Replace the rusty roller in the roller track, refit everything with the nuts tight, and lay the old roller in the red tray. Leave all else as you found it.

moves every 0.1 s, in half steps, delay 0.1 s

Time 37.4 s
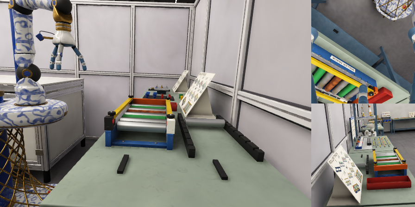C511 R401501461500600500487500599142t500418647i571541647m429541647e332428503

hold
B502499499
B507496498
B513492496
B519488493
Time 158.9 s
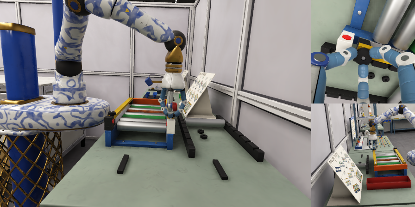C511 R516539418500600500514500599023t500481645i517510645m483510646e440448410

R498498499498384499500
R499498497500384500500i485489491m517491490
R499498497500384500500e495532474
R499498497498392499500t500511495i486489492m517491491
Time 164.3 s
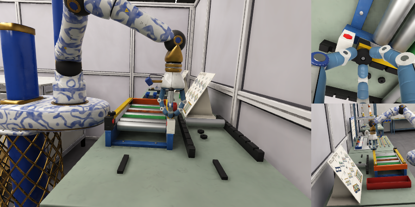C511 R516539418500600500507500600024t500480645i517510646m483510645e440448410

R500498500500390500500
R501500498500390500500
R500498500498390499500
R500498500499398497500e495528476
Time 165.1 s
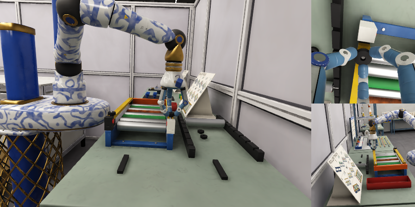C511 R516538418499600500408500540023t500480645i518510646m483510645e439458401

R500498500
R500490500
R500482500
R500476500
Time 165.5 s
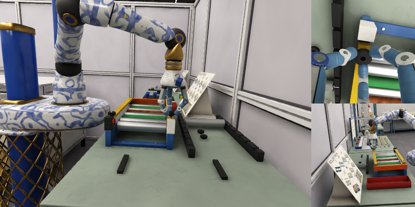C511 R516537418500600500408500540023t500480645i518510646m483510645e438457401

R500470500500502500500
R504460500500514500500
R513456501500528500500
R523472503500552500500
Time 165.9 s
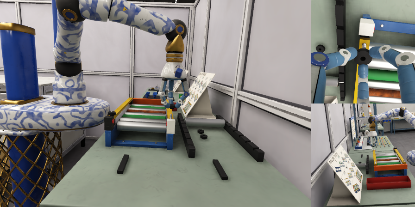C511 R517529418500600500412500547023t500480645i518510646m483510645e438454403

R531490504502572501500e528496522
R535500503502580501500e532500522
R535500503500582500500e533498524
R533500503500582500500e531498523
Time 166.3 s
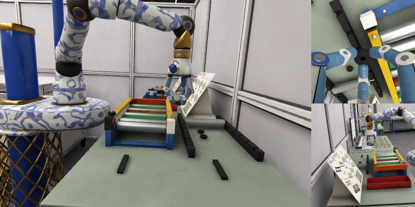C511 R524527418500600500448499586023t500480645i518510646m483510645e443452408

R535500503500584500500e533500526
R536500502500582500500t500509497i488495495m512492494e533500526
R534500501500582500500e531502525
R533500503500584500500e531506525
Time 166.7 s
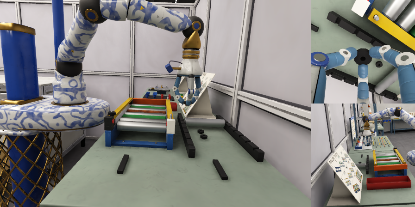C511 R531527419500600500509500600023t500480646i517510646m483510645e450452414

R535500503500582500500
R535500503500580500500
R533500503500582500500t500508496i490495495m512494494
R534500501500582500500
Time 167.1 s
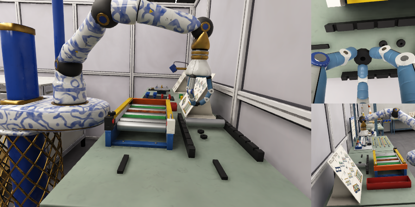C511 R539527419499600500567500575023t500480646i517510646m482509646e458454420

R534500501500582500500t500508497m511494495
R535500503498584499500t500508497i490494495m512493494
R535502503498582499500i489494495e530524523
R533510503501580498500t500509496
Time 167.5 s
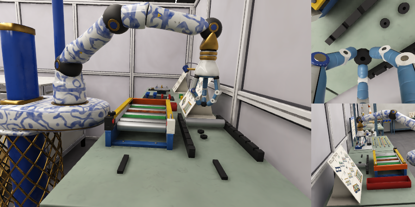C511 R547527420500600500598500520024t500480646i517510646m482509646e465458426

R532526502501574498500
R523550501500554500500
R514570502500532500500
R506576500498516499500
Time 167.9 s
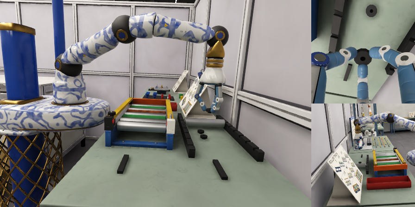C511 R553535420500600500596500473023t500480646i517510646m482509646e472465430

R502576501
R500574500
R498574499
R500564500
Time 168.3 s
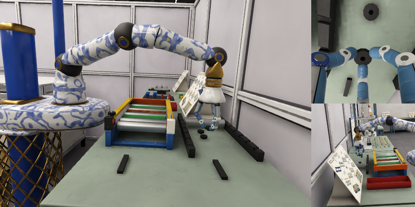C511 R553552420500600500595500469023t500480646i517510646m482509646e474471429

R500554500e506530490
R500540500
R500526500
R500518500501500498500
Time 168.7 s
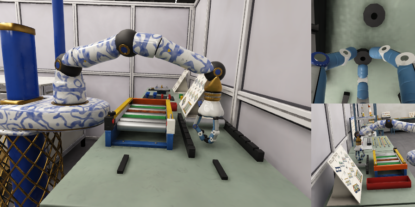C511 R553563420500600500595500469023t500480646i517510646m482509646e475477427

R500514500
R498508499
hold
R500504500
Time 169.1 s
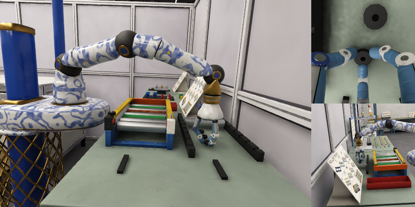C511 R553565420501600500595499469024t500480646i517510646m482510645e476478427

hold
Rt500507497i492495496m510495495
Rt500502499i497498499m503498499
Rt500499500i501500500m499500500
R500504500500498500500t500499500i501501500m499501500
Rt500498500i502501500m499501500
R500502500500498500500t500498500i502501500m498501500
R500498500t500495500i504503500m496502500
R500484500t500495500m496503500
